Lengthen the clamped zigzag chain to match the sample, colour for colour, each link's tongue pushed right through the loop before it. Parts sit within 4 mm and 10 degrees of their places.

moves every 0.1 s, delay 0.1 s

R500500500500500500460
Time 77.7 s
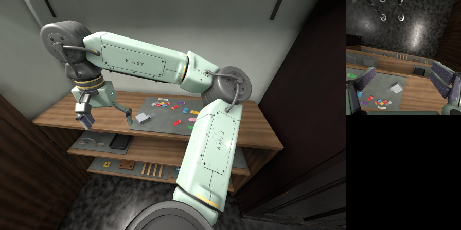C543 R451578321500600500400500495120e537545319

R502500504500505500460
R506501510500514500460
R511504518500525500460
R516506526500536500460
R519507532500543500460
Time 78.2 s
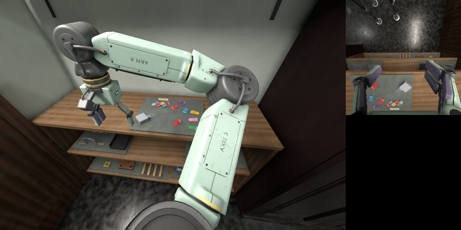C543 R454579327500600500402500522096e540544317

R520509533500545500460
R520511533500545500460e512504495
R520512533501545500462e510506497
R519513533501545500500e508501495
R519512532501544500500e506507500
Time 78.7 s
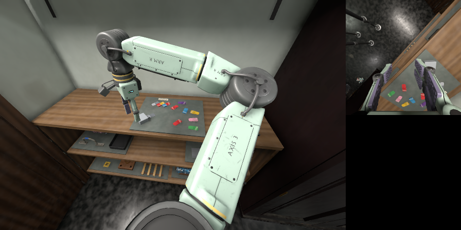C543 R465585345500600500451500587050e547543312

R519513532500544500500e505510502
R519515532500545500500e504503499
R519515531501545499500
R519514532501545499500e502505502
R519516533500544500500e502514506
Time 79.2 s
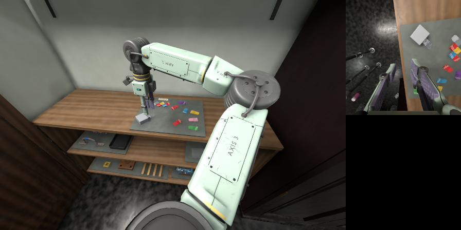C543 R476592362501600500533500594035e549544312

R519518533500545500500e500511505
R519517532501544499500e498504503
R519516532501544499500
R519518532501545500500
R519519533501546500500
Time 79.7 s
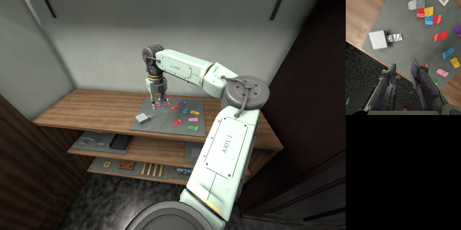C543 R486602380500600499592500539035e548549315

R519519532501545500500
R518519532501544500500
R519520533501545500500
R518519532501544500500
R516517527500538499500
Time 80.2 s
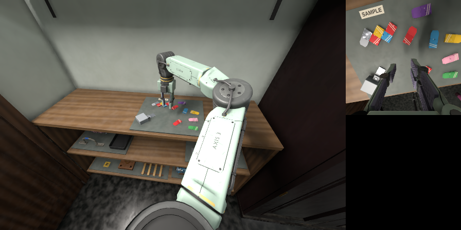C543 R497612397500600499590500457035e543553319

R512513520500528499500
R507507512501517500500
R503502505501507500500
R500500501
hold
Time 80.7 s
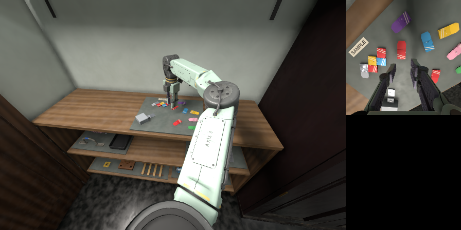C543 R502617405500600499568500427035e539557323

hold
R501506503
R503514508500501500500
R503520509500502500500
R502520505
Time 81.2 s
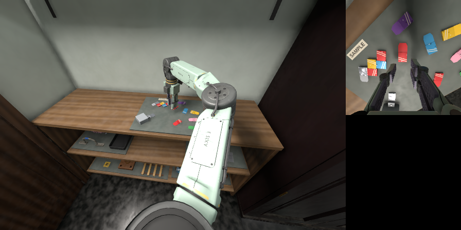C543 R502621407500600499568500426035e538558324

R501516502
R500510501
R500506500
hold
hold
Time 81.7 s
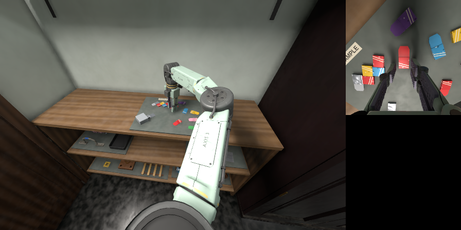C543 R502627408500600500567500426035e538562325

R500501500500500500486
hold
hold
hold
hold
hold
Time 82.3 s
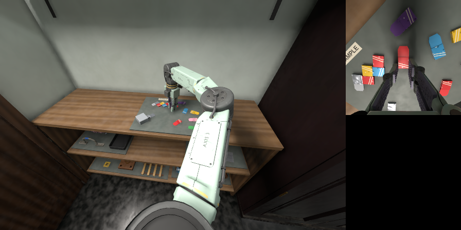C543 R502627408500600500567500426024e538562325

R500499500
R500492500
R499485499500498500500
R496483494500492500500
R492487487500483500500
R487491479500472500500
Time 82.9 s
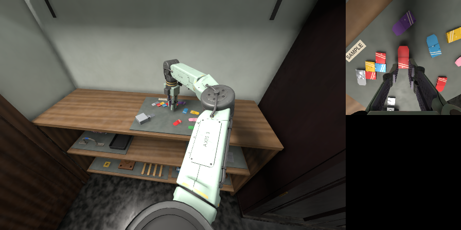C543 R502622407500600500571500429024e538560324

R484495473500464500500
R483498471500461500500
R482500470499459500500
R482501470499459500500
R482503471499461501500
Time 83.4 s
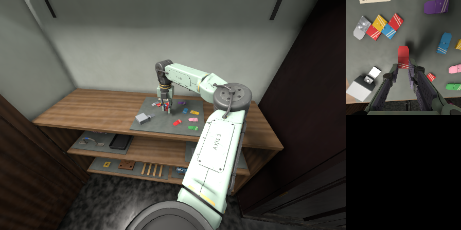C543 R493620393501600500599499487024e545556319

R481505470499460501500
R483508472499462500500
R487510478500470500500
R491511484500479500500
R496507493499490500500
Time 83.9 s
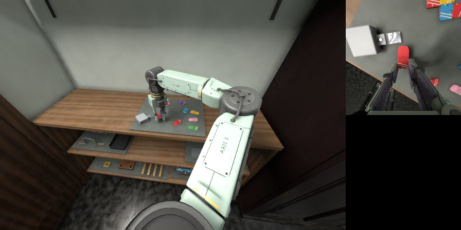C543 R484623378501600501585499553024e550558317

hold
hold
R500500500
hold
R500502500
R500504501
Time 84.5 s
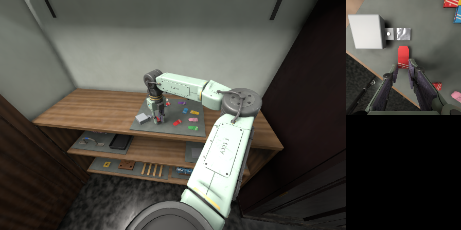C543 R483625377501600500580500560024e550559317

R498504503
R497503504
R497502504
R497502504
R496501504
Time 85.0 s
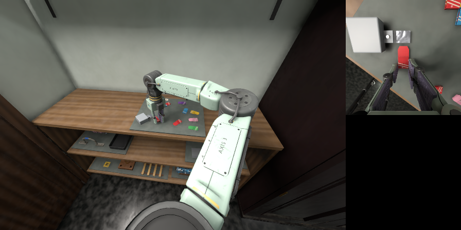C543 R482627378501600500580500560024e549560318

R496500505
R497500505
R497500504
R497500504
R497500504
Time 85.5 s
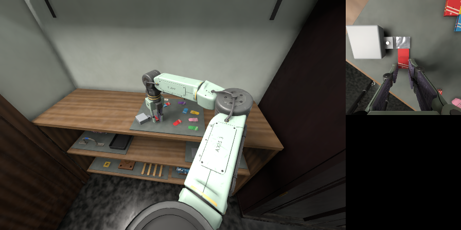C543 R481627380501600500580500560024e547561320

R496500504
R496500504
R497500504
R497500504
R497500504
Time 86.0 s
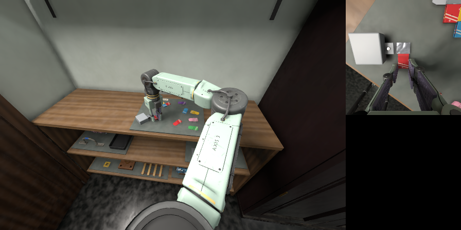C543 R479627383501600500580500560024e544561321

R498500503
hold
hold
R500500500500500500512
hold
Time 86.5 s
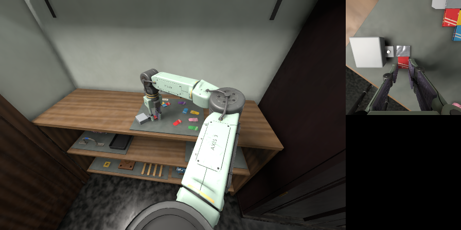C543 R478627384501600500580500560024e543561322

hold
hold
hold
R500494500
R500487500
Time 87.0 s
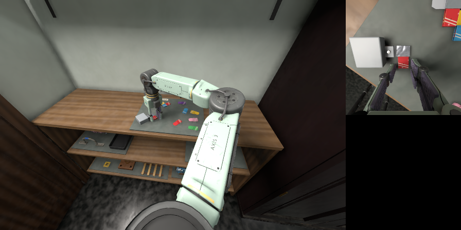C543 R478627384501600499580500560036e543561322

R508484503500498501500
R519487506500495500500
R533491510500492500500
R544494514500488500500
R551498516500487500500
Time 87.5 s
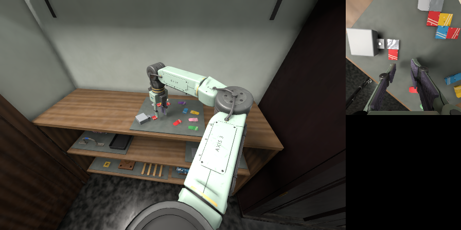C543 R485620386500600500576500565036e546559320

R553500517500486500500
R553501517500486500500
R551501516500486500500
R551502516501486500500
R551503516501486499500
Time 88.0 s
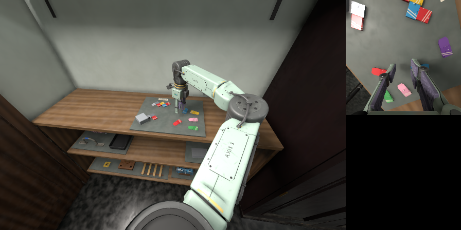C543 R516620396500600499554501584036e555562315

R544504513500488499500
R531505509500492500500
R515503505501496500500
R505501502501498499500
hold
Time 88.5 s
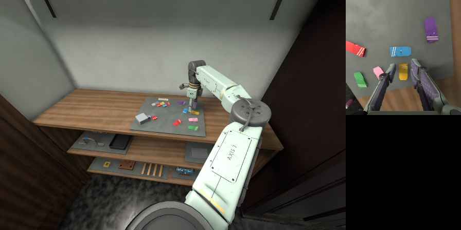C543 R533622401500600500541500591036e558565314

hold
R500508499
R500514499
R500514499
R500508500
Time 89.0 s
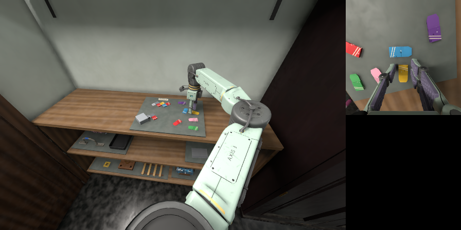C543 R533625400500600500540499592036e558567313

R500503500
R500501500
hold
hold
R500500500500500500486
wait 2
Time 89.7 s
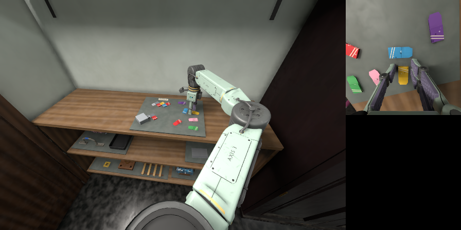C543 R533627400500600500540500592035e558568313

hold
hold
hold
R500496500
R500489500
R497484500500504500500
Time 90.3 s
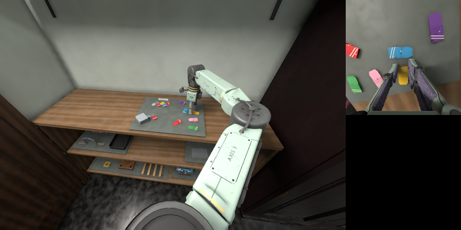C543 R533626400500600500540500592024e558567313

R491486499500512500500
R484490499499522500500
R477494498499531500500
R473496498500537500500
R471499498500539500500
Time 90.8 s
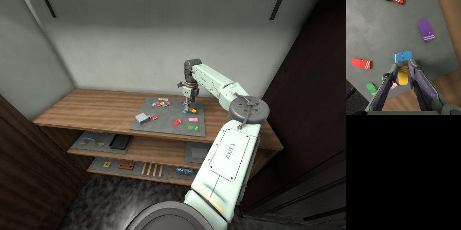C543 R528620400500600500561500579024e556563315

R472500498500540500500
R471500498500540500500
R471500498500540500500
R470500497500541500500
R472501497500541500500
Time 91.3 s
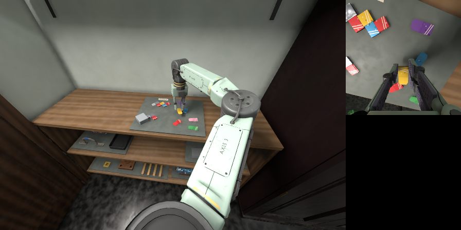C543 R511620399500600500599500511024e550560318

R472501498500541500500
R472503498500540500500
R470506498500541500500
R475509498500535500500
R481511499500527500500
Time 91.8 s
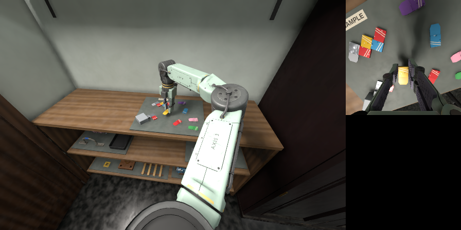C543 R497621398500600499584499446024e543557321

R489510499500516500500
R495505499500507500500
hold
hold
hold
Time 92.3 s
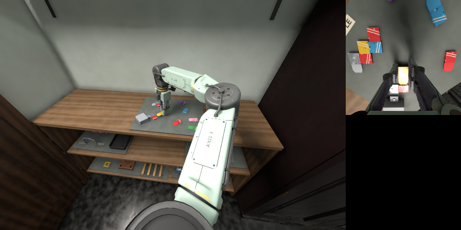C543 R490625397500600499560499420024e540558323

R500501500
R499503500500499501500
R499504499
R498504498500499500500
R497503497
R496502497
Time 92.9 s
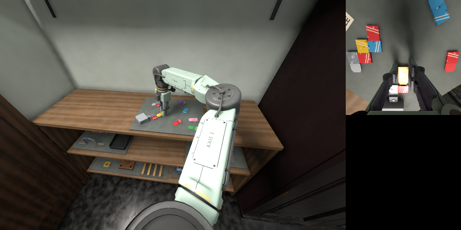C543 R490626397500600499561500421024e541558323

R496501497
R496500497
R496499497
R496500497
R496500497
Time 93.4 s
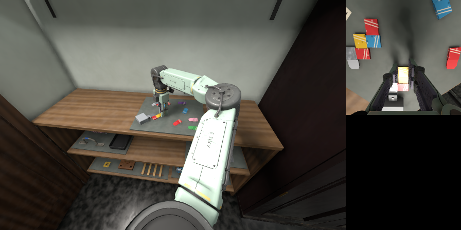C543 R487627395500600499561500421024e540558323

R500500500
hold
hold
hold
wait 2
R500500501500500500540
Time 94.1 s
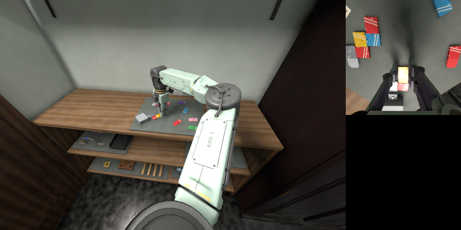C543 R487627395500600499562500421024e540558323

R500499501500500500540
R500499500500500500540
R500499500500500500540
R500499500500500500540
R500496500500500500537
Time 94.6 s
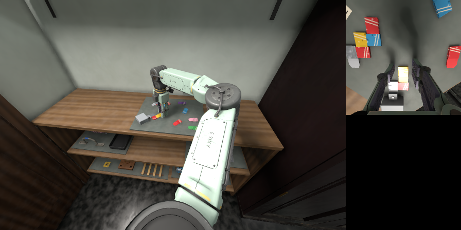C543 R487626395500600499562500421046e540558323

R500492499500499500500
R499491499500492500500
R497493498500483500500
R495495497500472500500
R494497495500462500500
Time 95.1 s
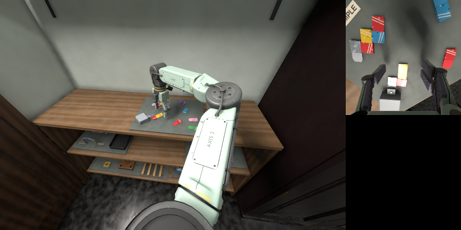C543 R487623395500600499571500429083e540557322

R494499495500458500500
R494500495500458500500
R494501494500458500500
R494502495500457500500
R494503495500457501500
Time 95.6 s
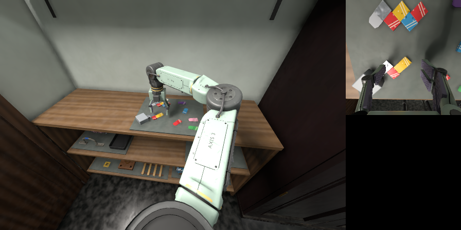C543 R484622392500600500599500489083e541559323

R493504495500459501500
R495506496500467500500
R496507497500477500500
R498509498500488500500
R500509500
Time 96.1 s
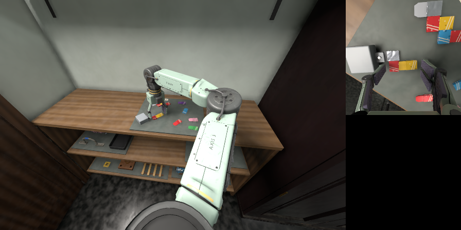C543 R481625390500600500583500555083e542562323

R500506500
R500502500500500500500
hold
hold
R498499498500501500467
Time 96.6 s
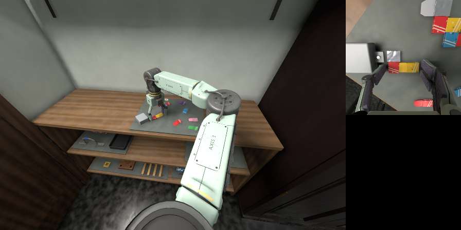C543 R480628390500600500579500561083e542564324

R495498495
R496498496500501500500
hold
R498500500
R498501501
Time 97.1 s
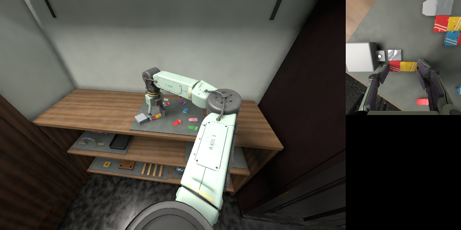C543 R479627388500600500580500560063e542563323

hold
R501502502
hold
hold
R500500500500500500506
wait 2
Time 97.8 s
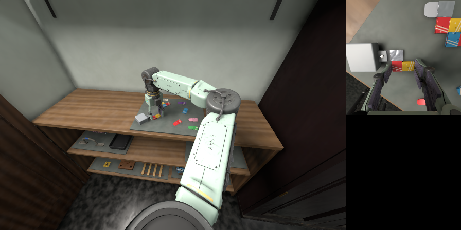C543 R478626388500600500580500560054e541563324

hold
R500501500500500500510
R500501500500500500507
hold
hold
R500497501
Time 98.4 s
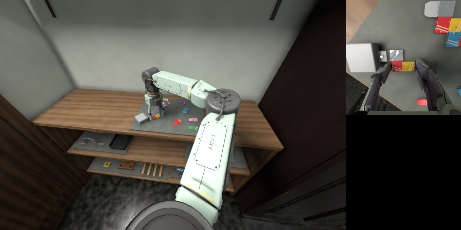C543 R478627388500600500580500560061e541563324

R501490501500501500500
R505486502500503500500
R514486503500509500500
R525489505500517500500
R538493508500526500500
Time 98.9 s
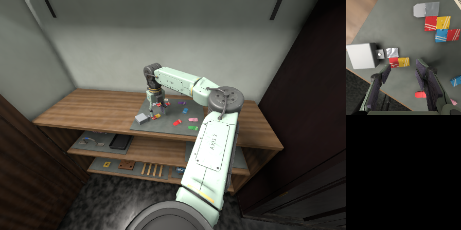C543 R481622389500600500583500555061e542561323

R548496510500532500500
R552499511500535500500
R552501511500536500500
R550503510500535500500
R546503509500531500500
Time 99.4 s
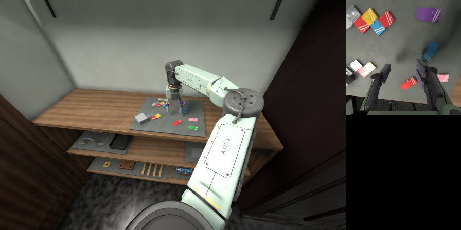C543 R506620394500600500600500500061e552559316

R536504507500524499500
R522504504500515499500
R510503502500507500500
R503501501500502500500
hold
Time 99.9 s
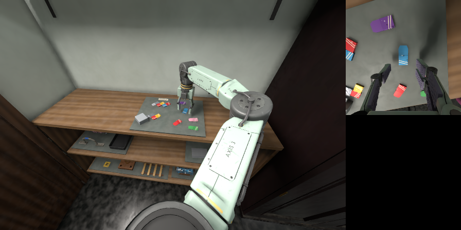C543 R522622397499600500593500462061e556559313

hold
hold
R500501500500500500475
R500503500
R500504500
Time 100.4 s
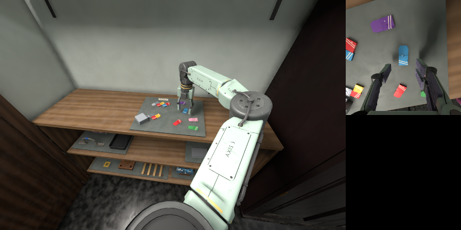C543 R522622397500600500593500462057e556559313

R500505500
R500506500
R500509500
R500509500
R500507500
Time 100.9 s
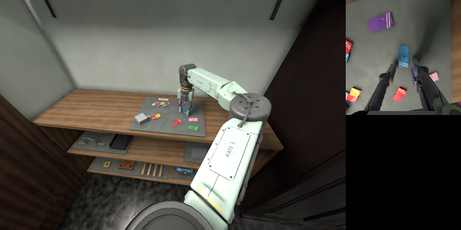C543 R522626397500600500593500463036e556561314

R500504500
hold
hold
R500501500500500500486
hold
hold
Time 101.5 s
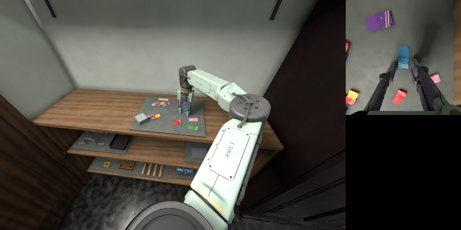C543 R522627397500600500593500462035e556562314

hold
hold
hold
R500496500
R500487500
R495482497500495500500
